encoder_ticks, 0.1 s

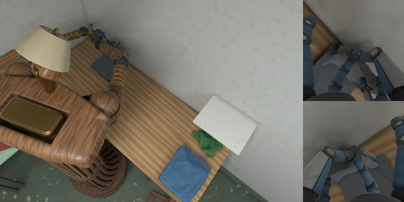R joints -10 80 -112 49 -129 68 90, 913 105 1029, 61 -27 -75, -75 11 -65, 2, tips 0 -12 175, 115 0 177, 1 10 172, -116 0 177. L joints 39 72 -96 58 -100 33 8, 999 294 1031, 61 -27 -74, 75 -11 65, 0, tips 0 9 175, 115 0 177, -2 -11 172, -116 0 177. Torso joints 521. Base. Camera -306 -572 2520, 48 12 -87, 34 -94 6
1936,2955,774,2604,584,2826,3067,2,0,-12,175,115,0,177,1,10,172,-116,0,177,2496,2870,953,2713,916,2428,2136,0,0,9,175,115,0,177,-2,-11,172,-116,0,177,521,0,0,2048

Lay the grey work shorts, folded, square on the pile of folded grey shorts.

1937,2955,769,2613,578,2832,3076,0,0,9,160,116,0,177,0,-16,151,-115,0,177,2502,2869,949,2722,909,2425,2143,0,0,-13,159,116,0,177,0,17,151,-116,0,177,521,0,0,2048
